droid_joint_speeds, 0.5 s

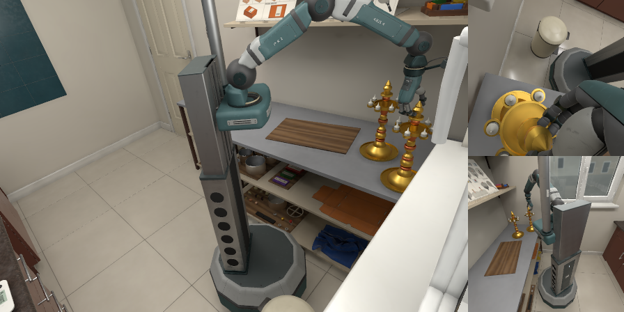R joints -2 49 73 57 156, 697 22 351, 54 26 -80, -72 -35 -60, 30, tips 15 24 124, 21 70 125, 4 69 125. Torso joints 810. Base. Camera 244 -1036 865, -21 82 -53, 98 15 -15

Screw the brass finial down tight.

[-0.01, -0.01, 0.01, -0.01, 0.16, 0.54, -0.003, -0.037, 0.005, 0.002, 0.032, 0.003, -0.001, 0.026, 0.003, 0.000, 0.000, 0.000, 0.000]
